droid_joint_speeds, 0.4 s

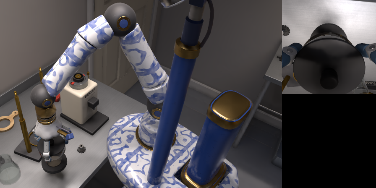R joints -22 26 39 118 -24 44 1, 287 320 188, 0 -1 -100, 27 96 0, 86, tips 0 -52 147, 44 26 146, -42 25 146. Torso joints 580. Base. Camera -325 655 1073, 44 -60 -67, -74 -67 11

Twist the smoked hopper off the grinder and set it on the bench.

[-0.40, 0.35, -0.38, 0.00, -0.24, -0.36, 0.68, 0.50, 0.000, 0.000, 0.000, 0.000, 0.000, 0.000, 0.000, 0.000, 0.000, 0.000, 0.000, 0.000, 0.000]
